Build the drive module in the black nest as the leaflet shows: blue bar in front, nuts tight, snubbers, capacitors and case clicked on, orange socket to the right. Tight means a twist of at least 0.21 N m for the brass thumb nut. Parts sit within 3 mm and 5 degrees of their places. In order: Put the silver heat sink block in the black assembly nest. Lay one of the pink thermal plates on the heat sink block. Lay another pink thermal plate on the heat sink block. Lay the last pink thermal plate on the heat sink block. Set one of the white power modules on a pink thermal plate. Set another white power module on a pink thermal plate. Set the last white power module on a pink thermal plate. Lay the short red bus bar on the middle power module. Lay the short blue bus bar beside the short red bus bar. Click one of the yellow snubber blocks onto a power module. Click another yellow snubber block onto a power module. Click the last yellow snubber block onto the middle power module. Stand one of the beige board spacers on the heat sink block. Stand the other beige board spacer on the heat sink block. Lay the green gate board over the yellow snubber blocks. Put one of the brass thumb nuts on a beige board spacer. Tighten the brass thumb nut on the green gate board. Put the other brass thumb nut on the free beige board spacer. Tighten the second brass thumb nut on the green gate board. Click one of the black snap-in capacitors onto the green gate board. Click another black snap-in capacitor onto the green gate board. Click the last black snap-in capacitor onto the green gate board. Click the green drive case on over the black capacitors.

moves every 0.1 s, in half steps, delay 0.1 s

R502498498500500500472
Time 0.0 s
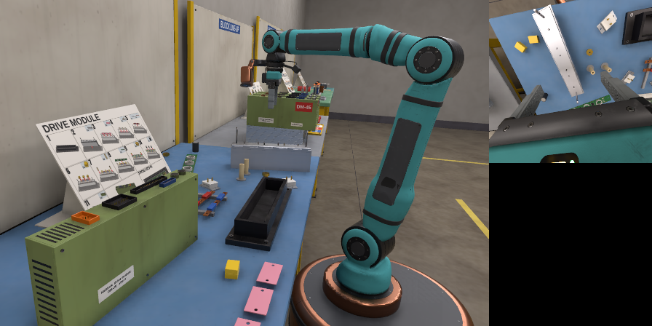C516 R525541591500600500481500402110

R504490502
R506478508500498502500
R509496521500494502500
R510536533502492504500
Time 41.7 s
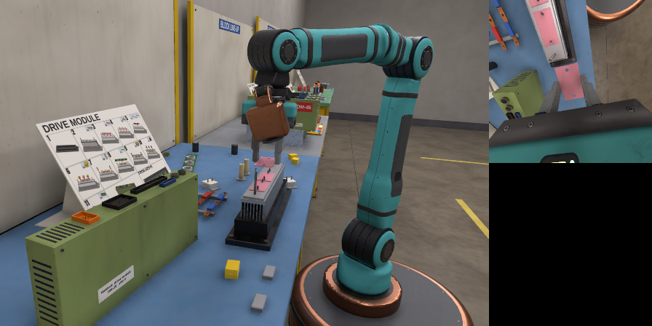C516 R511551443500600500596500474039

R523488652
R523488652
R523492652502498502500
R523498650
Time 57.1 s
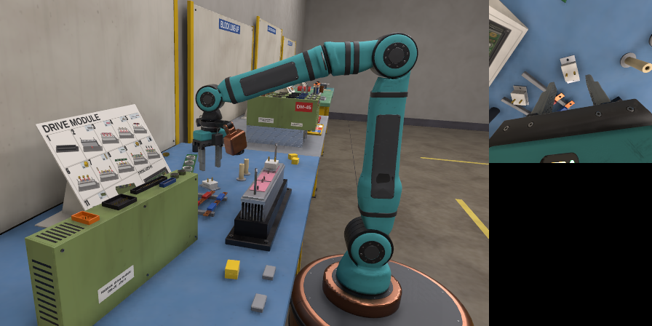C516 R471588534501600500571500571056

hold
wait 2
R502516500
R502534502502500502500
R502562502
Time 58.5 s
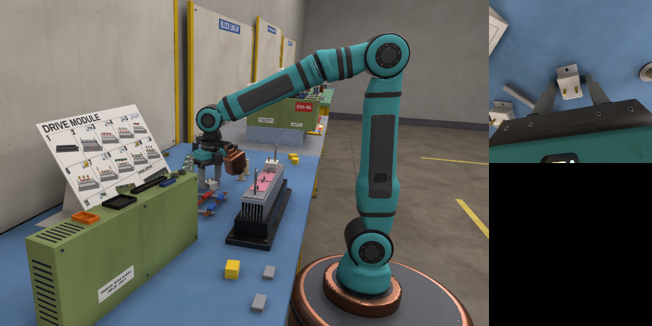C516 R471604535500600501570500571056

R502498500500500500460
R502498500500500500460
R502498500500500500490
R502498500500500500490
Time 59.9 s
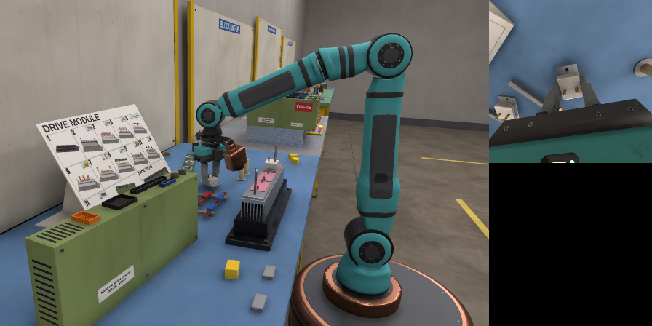C516 R472596533500600501572500569035

R552402441500536500500
R564410426498544500500
R569416420498548500500
R573422416498548500500
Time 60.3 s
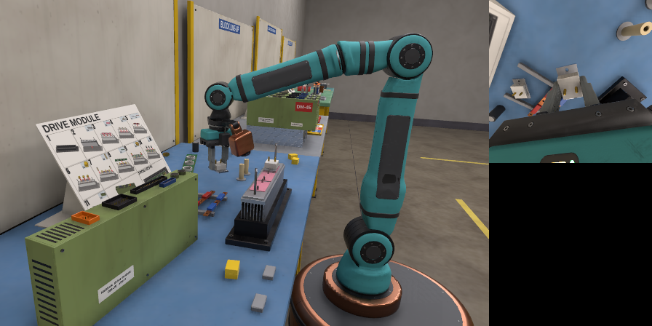C516 R481582523500600501586500552035

R575422414498548500500
R575422414498548500500
R575424414498548500500
R575426414498548500500
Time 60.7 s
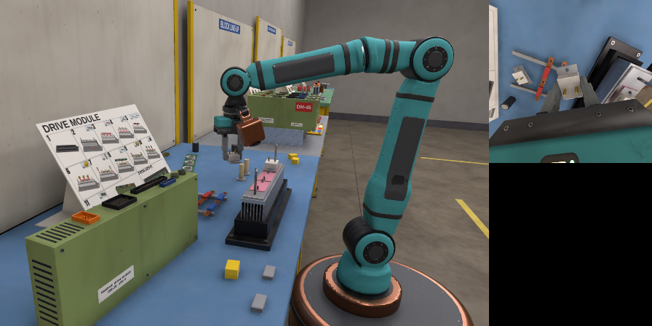C516 R491571511500600501595500530035

R575430412498548500500
R579438408498548500500
R582452407498548500500
R577488410498548500500
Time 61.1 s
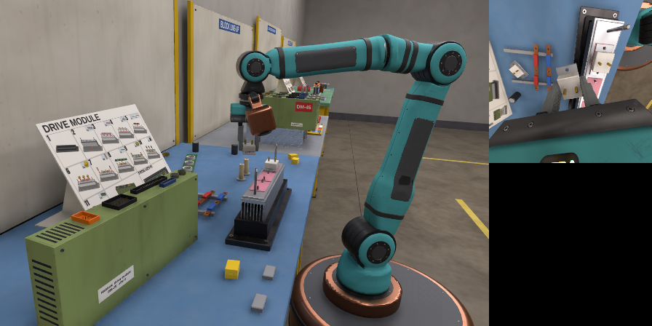C516 R503560497499600501600501504035

R571524420498546500500
R549556443498538500500
R532566466498530500500
R515560485
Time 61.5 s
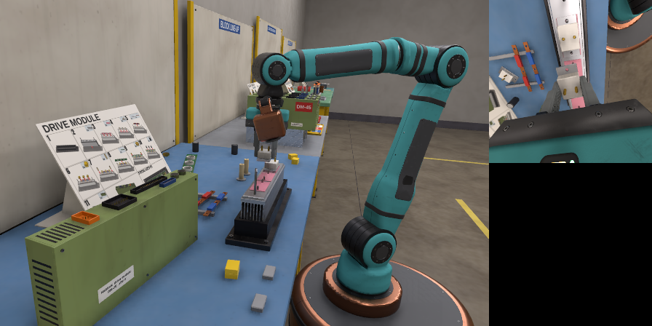C516 R514565484499600501598501478035

R506544492
R502524498500502500500
hold
R502502500
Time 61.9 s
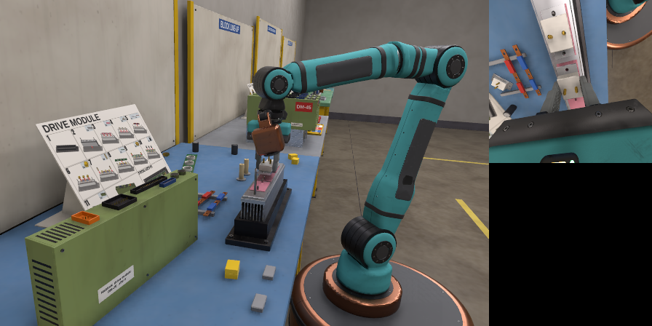C516 R515571484500600500597500474035

hold
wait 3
R502502500
R502506500
R502512500
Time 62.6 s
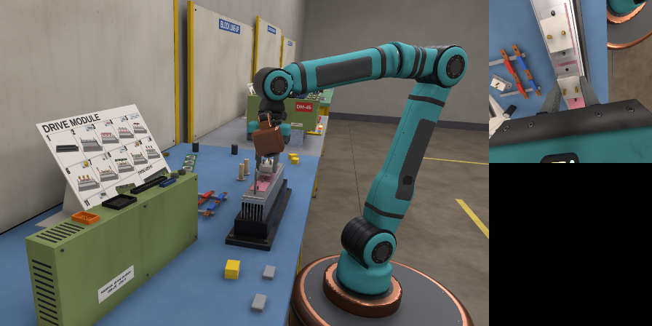C516 R515571484500600500597500474035

R502514500
R502514500
R502512500
R502508500
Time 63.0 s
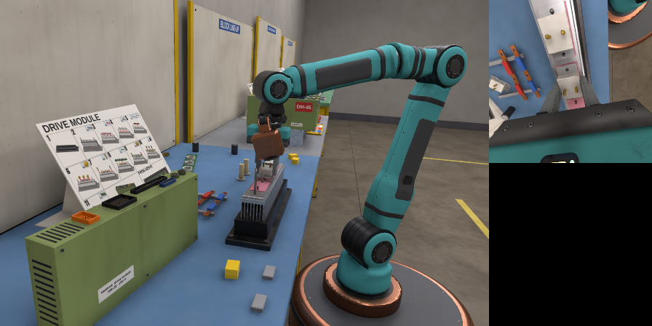C516 R514574484500600500597500474035

hold
hold
R502500500498500500514
R502500500498500500513
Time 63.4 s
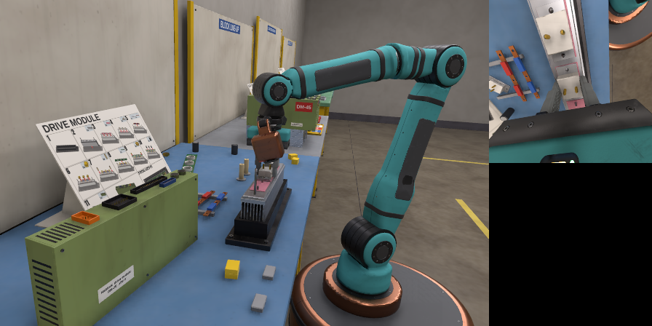C516 R515575484500600501597500474035

hold
hold
R502496500
R502484500
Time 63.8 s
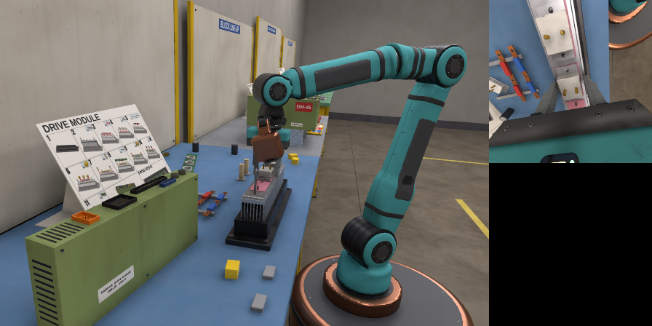C516 R515575484500600500597500474048

R502466500
R500432500
R492406502500498500508
R461398508500494500500
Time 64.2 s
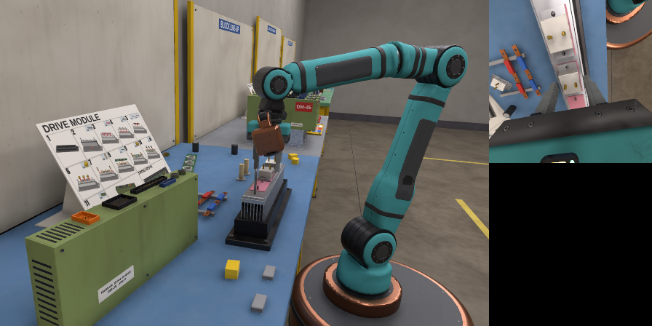C516 R514567484500600500597500474050

R431412516500490500500
R396452524500482500500
R378492529502476500500
R372530529502468500500
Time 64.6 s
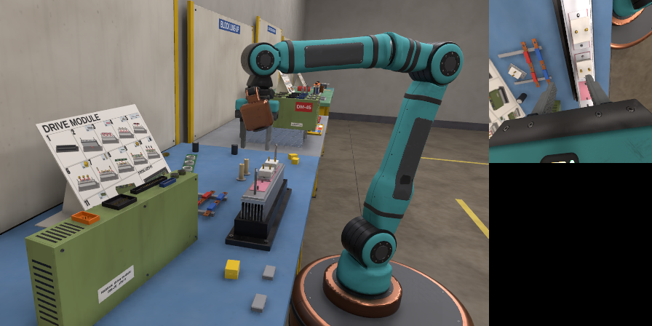C516 R501556487500600499598500483056

R372554529502464500500
R376566529500460502500
R378570529500458502500
R380572529500456502500
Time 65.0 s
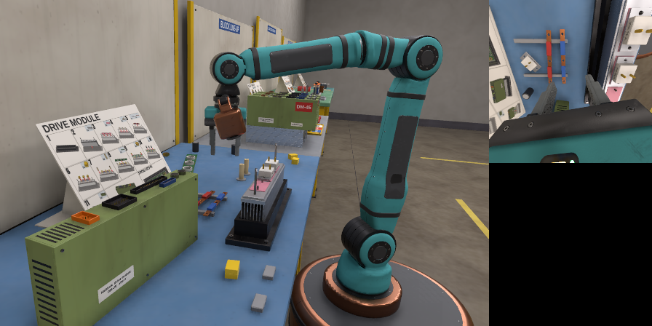C516 R480566491500600500600500504056

R380572529502456502500
R382572527502458502500
R388572526500460500500
R405566523500466500500
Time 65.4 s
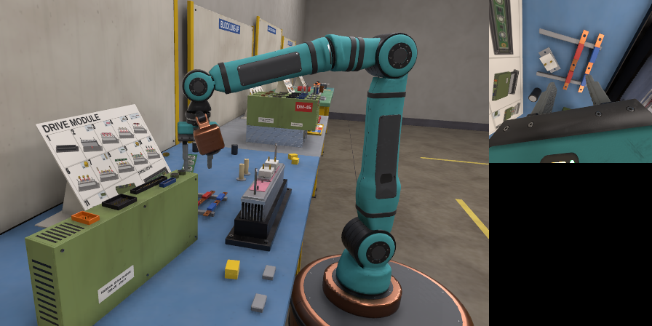C516 R461578495500600500596500527056

R425560520500474500500
R453548513500482502500
R473534508500488502500
R490520503
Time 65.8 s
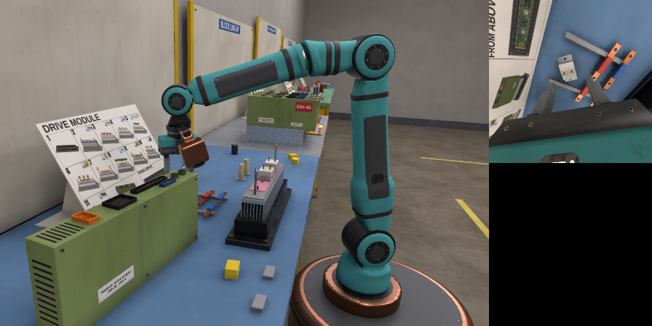C516 R451587498500600500592500539056

hold
hold
hold
hold
R502514502
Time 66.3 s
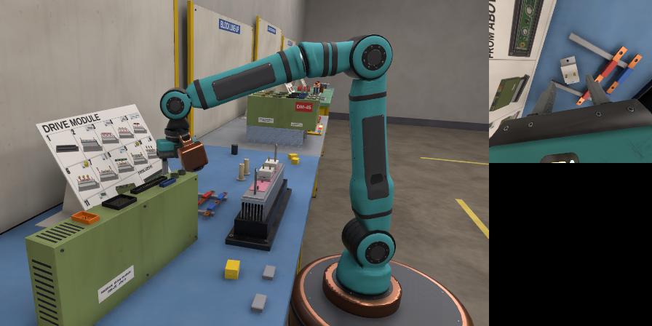C516 R450588498500600500591500540056

R500534502
R500562502
R500578500
R502572500
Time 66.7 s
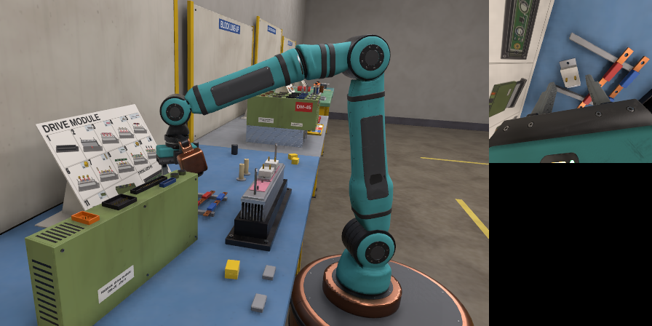C516 R450594498500600500591500540056

R502552500
R502528502
hold
hold
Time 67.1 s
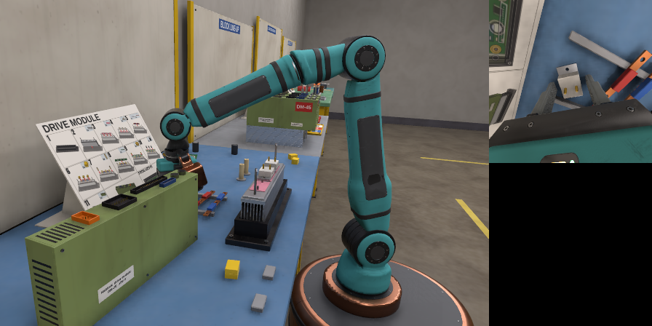C516 R450603498500600500591500540056

hold
R502498500500498500460
R502498500500498500460
R502498500500500500460
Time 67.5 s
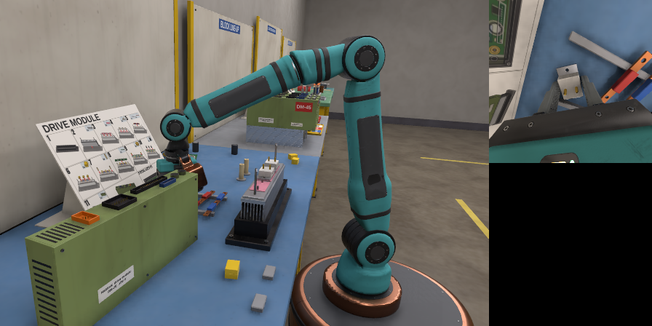C516 R450603498500600500591500541036

R502498500500500500490
R502498500500500500490
R502498500500500500490
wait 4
R502484502
R504464500
R512430495500502502500
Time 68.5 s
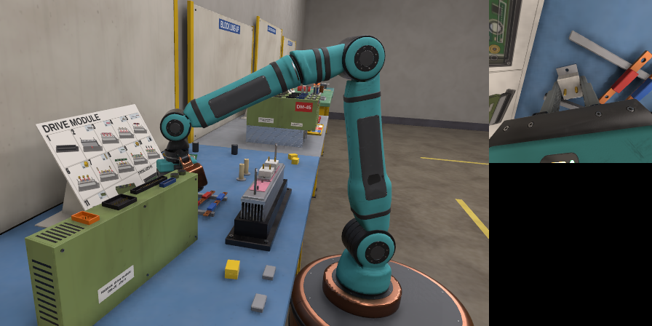C516 R450602498500600500591500541035

R527402486500506502500
R550386473500514500500
R574386462500520500500
R593398449500528500500
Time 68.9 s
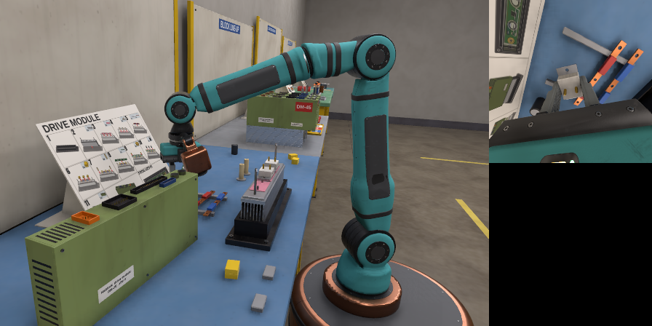C516 R456586495500600500594500535035

R608410442500534500500
R614422438500540500500
R618430437500544500500
R620434435498544498500
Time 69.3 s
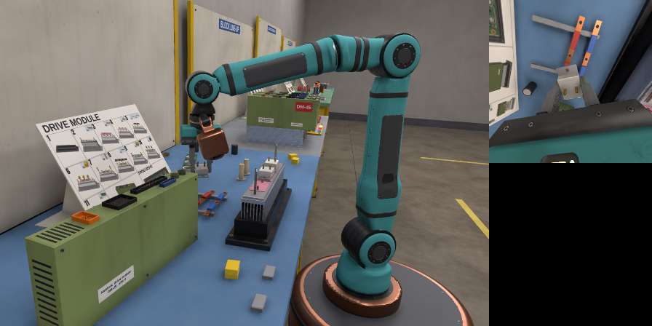C516 R473573485499600501599501515035

R622434435498544498500
R622438433498544498500
R624444433500542500500
R622464433500538500500
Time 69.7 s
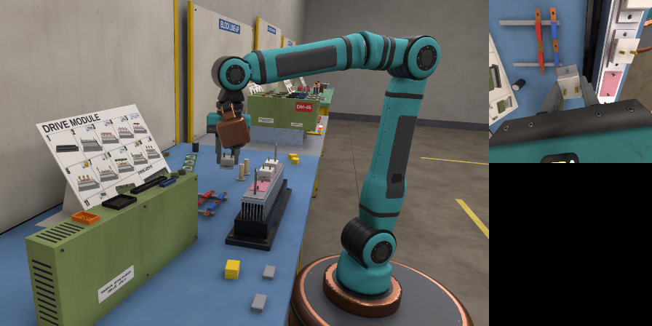C516 R492563474500600501600500491035

R616488437498530500500
R591524451498522500500
R562550468498516498500
R533556484
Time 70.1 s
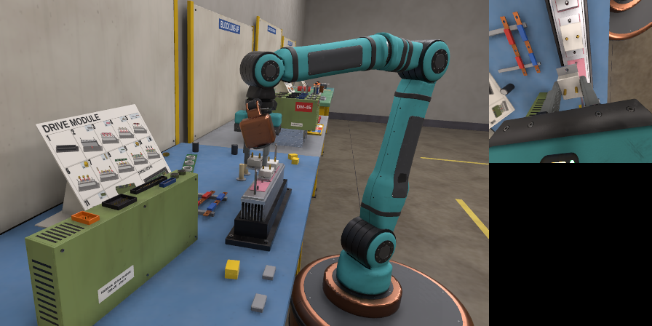C516 R508564466499600501597501476035

R514546493
R506524498
R504510500
hold
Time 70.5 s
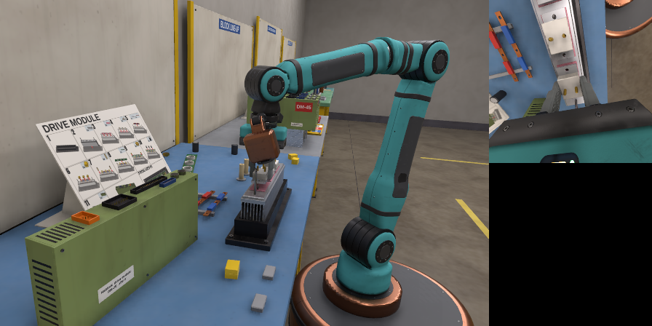C516 R510570465500600500597500474035

hold
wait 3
R500502500500500502500
R498508500
R498514500
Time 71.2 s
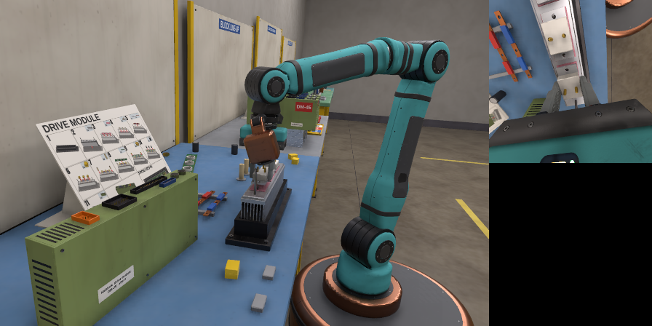C516 R510571465500600500597500474035

R500516500
R502516500
R502514500
hold
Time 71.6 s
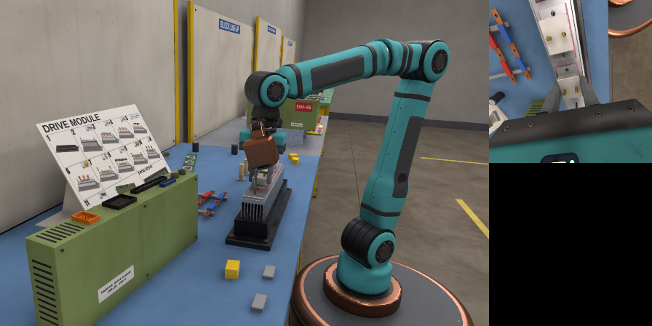C516 R509574465500600500597500474035

hold
R502500500
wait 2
R502500500500500500515
R502500500500500500513
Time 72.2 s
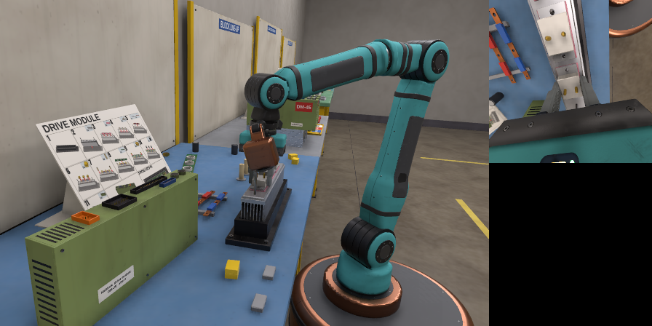C516 R509574465500600500597500474035

hold
hold
R502490500
R502476500
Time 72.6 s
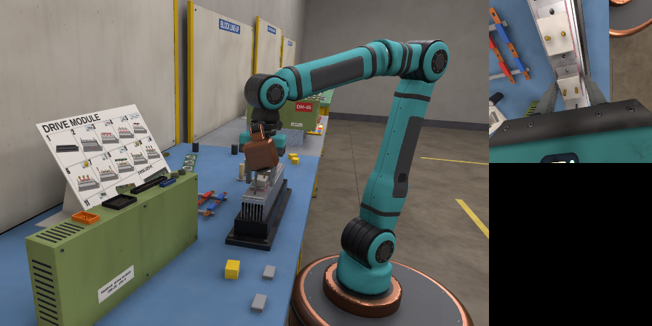C516 R509575465500600500597500474048

R498448502500502500500
R494416506500506500500
R473408514500520500510
R442424531500542500500
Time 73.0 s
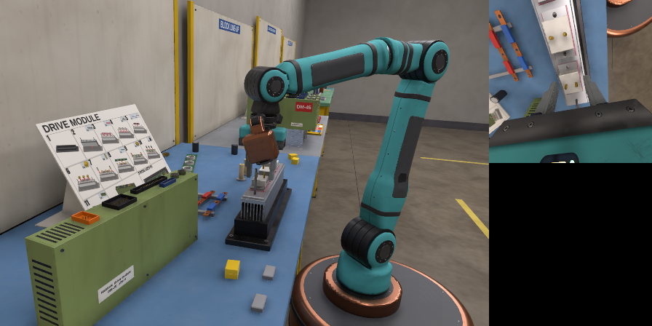C516 R509566465500600500596500473048

R411462543500564500500
R393502552500580500500
R389530554500588502500
R391548556500592502500
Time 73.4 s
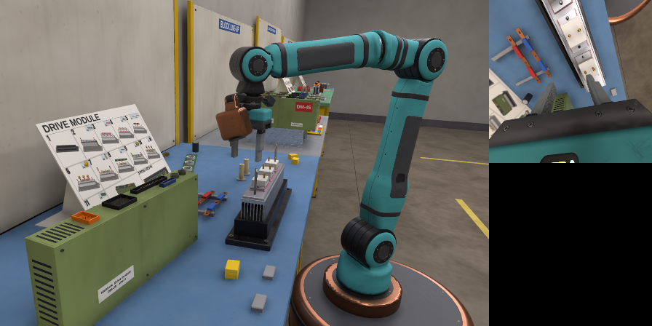C516 R495560471500600500582500442058

R393560554500594502500
R395568554500594500500
R401576548502594500500
R411586545502592500500
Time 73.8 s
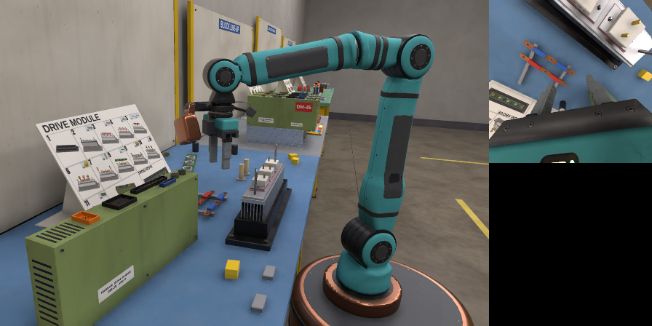C516 R478570480500600499542499409058

R428592536502592502500
R448592529500592502500
R467580518500582502500
R485562509500566502500
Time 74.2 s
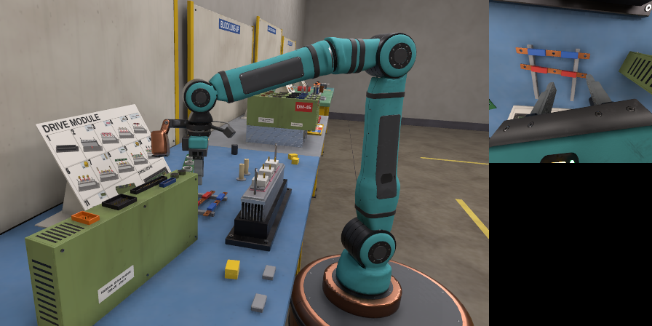C516 R466584485500600500492500400058

R494540504502544502500
R500518502502524502500
hold
hold
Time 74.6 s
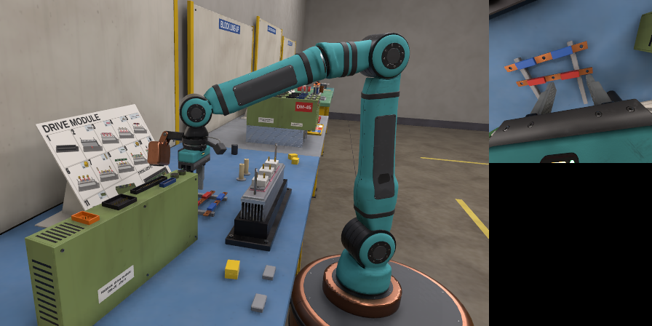C516 R464591486500600500468500405058

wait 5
R502498502
hold
hold
R502506502498502500500
R504518500
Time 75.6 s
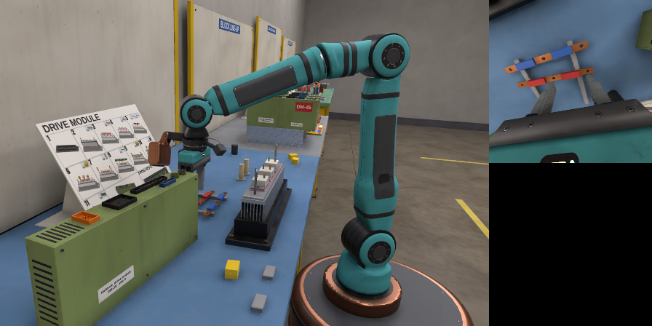C516 R464591486499600500467500406058

R504534500
R504542500
R502540500
R502530500
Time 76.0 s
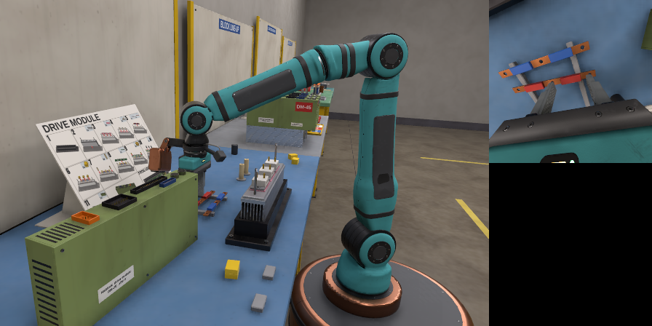C516 R465598486500600500466500406058

hold
R502506500
R502500502500500500500
R502498502500500500460
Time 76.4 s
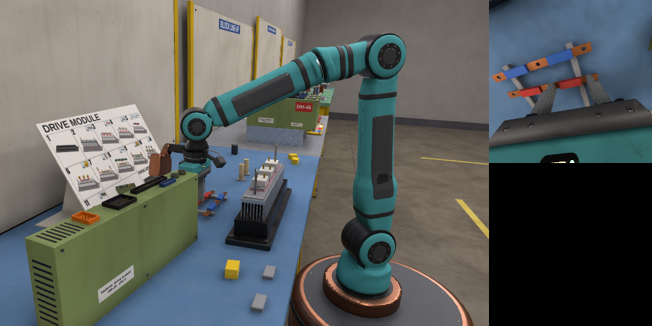C516 R465600486500600500466500406058

R502498502500500500460
R502496500500500500460
R502498500500500500460
hold
hold
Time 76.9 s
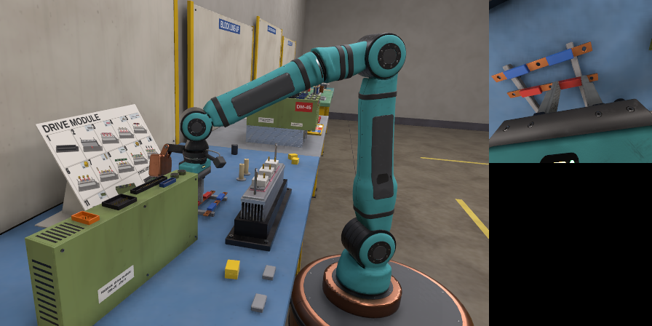C516 R465600486500600500466500406041

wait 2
R502482502
R506464500
R524436495
R551416489500498500500
R577402480
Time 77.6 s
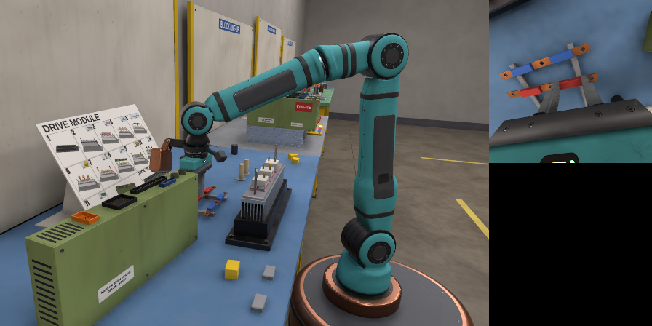C516 R467593485500600500467500406041

R597396478500496500500
R606398474500494500500
R610400474500494498500
R610400474500494498500
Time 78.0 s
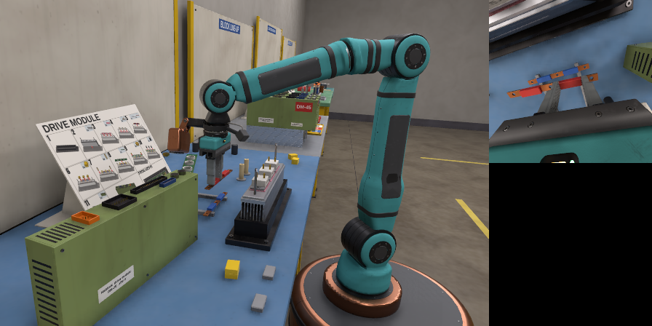C516 R483577481499600500469500405041

R610400472500494498500
R612404472500494498500
R608416474500494498500
R593452477
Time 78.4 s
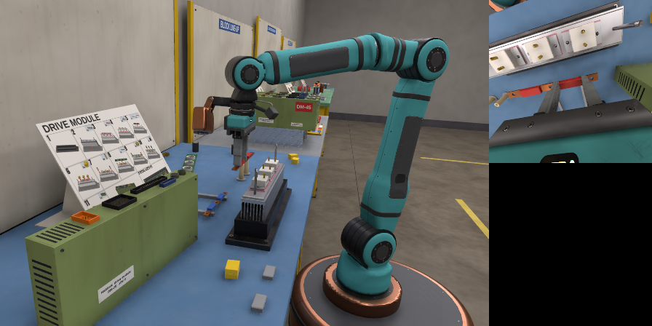C516 R500561477500600500472500404041

R573492482
R545520489
R524528493498498500500
R508520498
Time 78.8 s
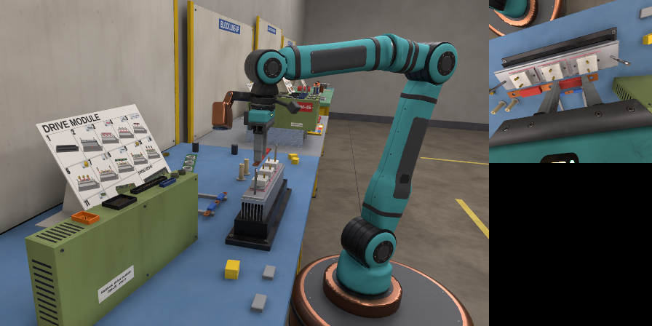C516 R509562475500600500473500404041

R504510500
R502502500500500500500
hold
hold
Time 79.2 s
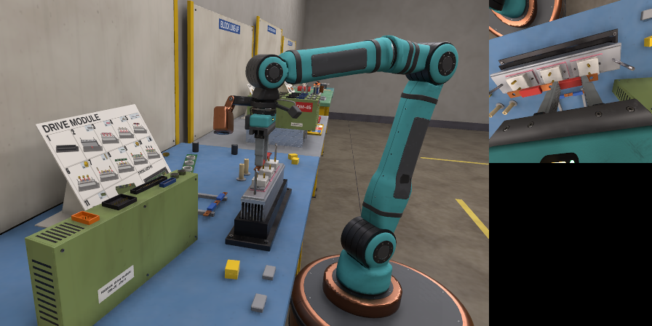C516 R510563475500600499474499404041

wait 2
R502502500502500500500
R502506500
R502512500
R502514500
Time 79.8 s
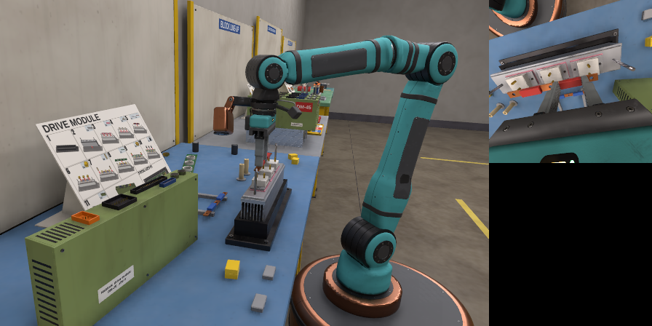C516 R510564475500600500474500404041

R502516500
R502516500
R502514500
R502512500
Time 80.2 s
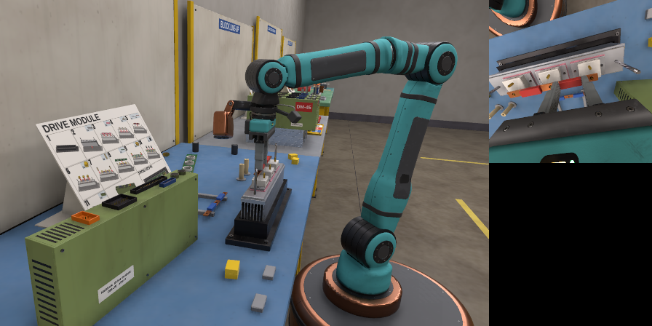C516 R510567475500600500474500404041

hold
hold
hold
R502500502500500500514
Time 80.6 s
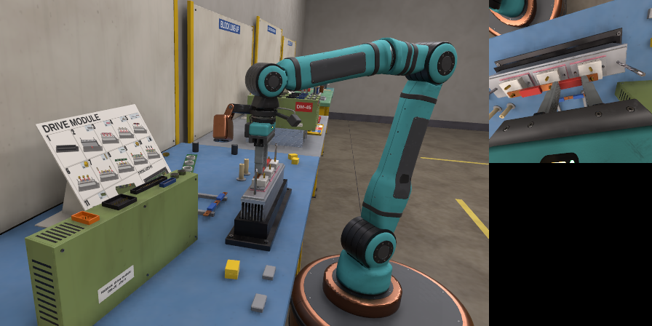C516 R510568475500600500474500404041

R502500502502500500508
hold
R502498500
R502496500
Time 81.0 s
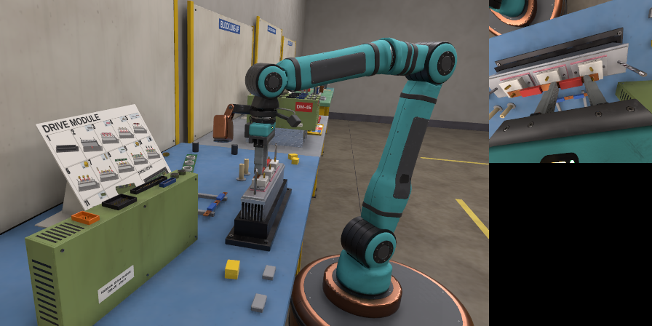C516 R510569475500600501474501404049

R502486500
R498476502500500502509
R476472507
R449482513
